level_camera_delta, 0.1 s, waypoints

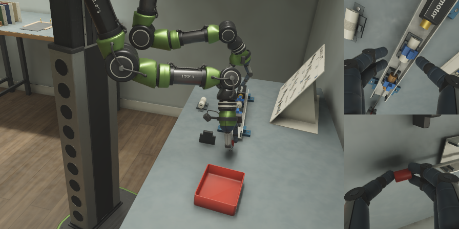R 241 627 976, 26 95 18, 25 -25 94, 20, tips 0 -19 145, 12 18 146, -12 18 146. L 307 543 1328, 0 100 0, 99 0 13, 45, tips 0 32 146, 12 -30 147, -12 -30 147. Base. Camera 671, 2 47 88, 100 -5 0

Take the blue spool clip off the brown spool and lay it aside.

R478500420500500500485t500512496i500491497m500491497 L493516407500530500499t500500500i500500500m500500500 B500500500
